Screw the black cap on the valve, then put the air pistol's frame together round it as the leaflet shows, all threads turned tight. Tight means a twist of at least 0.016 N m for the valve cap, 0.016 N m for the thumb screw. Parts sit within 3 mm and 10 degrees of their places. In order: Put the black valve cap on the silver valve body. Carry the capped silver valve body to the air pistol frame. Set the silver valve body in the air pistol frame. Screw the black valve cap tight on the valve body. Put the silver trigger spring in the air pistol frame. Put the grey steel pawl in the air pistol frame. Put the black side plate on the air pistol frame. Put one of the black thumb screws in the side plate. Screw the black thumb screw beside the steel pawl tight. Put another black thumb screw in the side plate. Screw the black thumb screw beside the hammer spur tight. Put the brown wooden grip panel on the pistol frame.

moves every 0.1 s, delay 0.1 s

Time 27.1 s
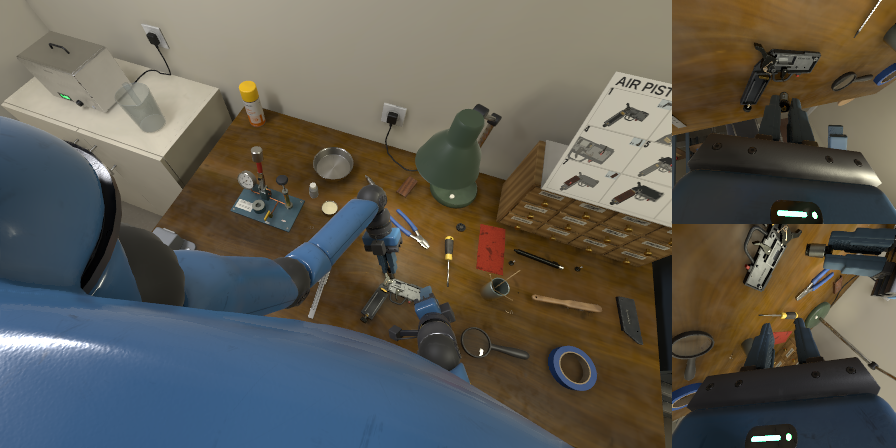C563 R561703300522570568440455566031e564641184 L545713319529578444584451476015e480643294 E522563

R493508503498475470500 L528497488498503494500
R493509504498475470500 L519498492498502497500
R493510505497476470500 L510499496
R494511506497478469500 L503499499500500499500
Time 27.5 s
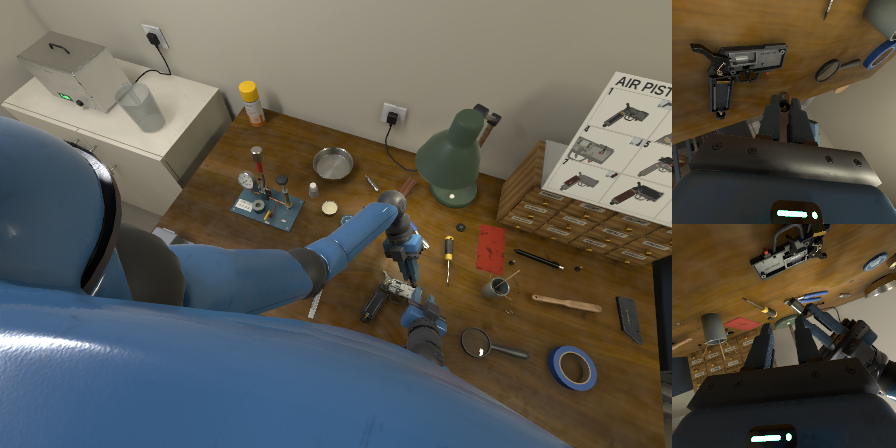C563 R558707302524562575407494536031e568642188 L556712314531574440580445474015e486640296 E522563

R495511508497480470500
R497511510497482474500
R500512513498488481500 L499500500
R503513516499493489500
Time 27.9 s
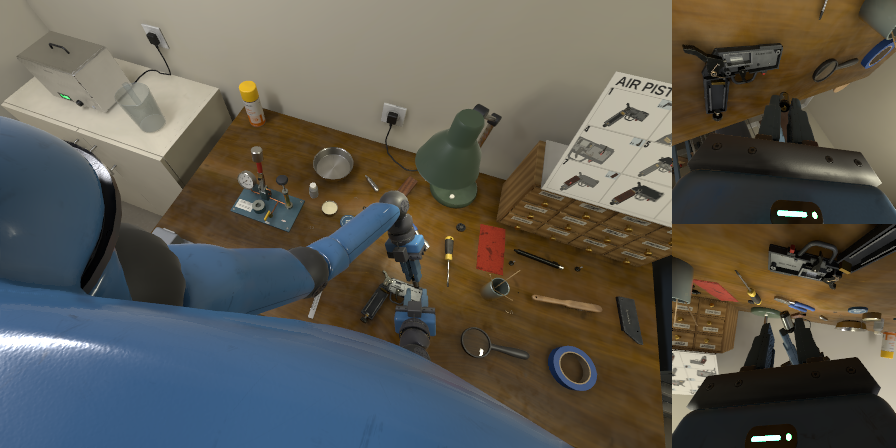C563 R557712306527554580407535507031e568644194 L557712314532574441579445474015e485640296 E522563

R504511516
R504508513500500499500
R502504507 L500500500
R501501502500500500500
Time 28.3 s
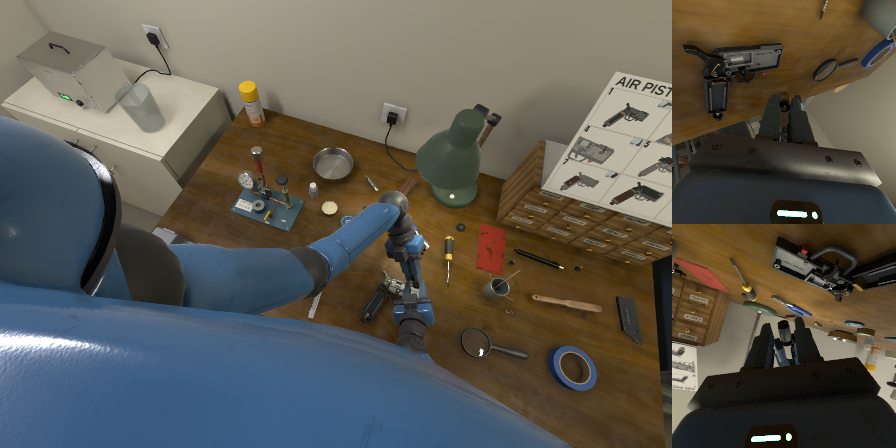C563 R558716311527553580409542503031e564646198 L556712314532574441579445474015e485640296 E522563

hold
R500500499500500500469
hold
hold
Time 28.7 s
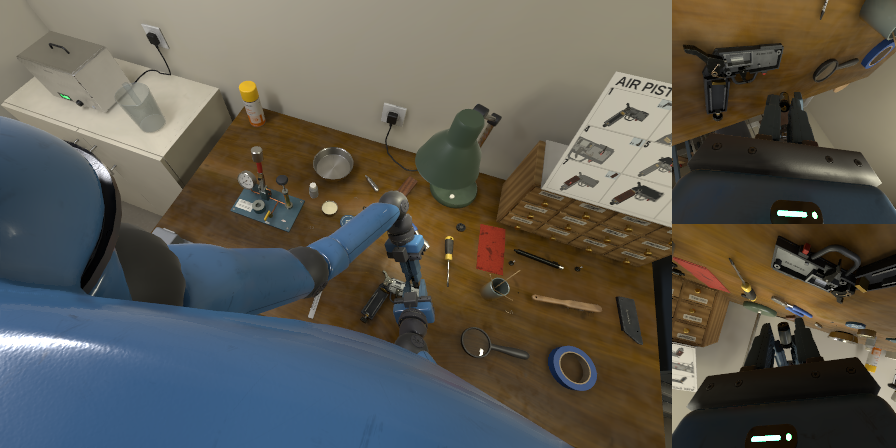C563 R558716312527553580409542503031e564647198 L557712314532574441579445474015e485640296 E522563

hold
hold
hold
hold
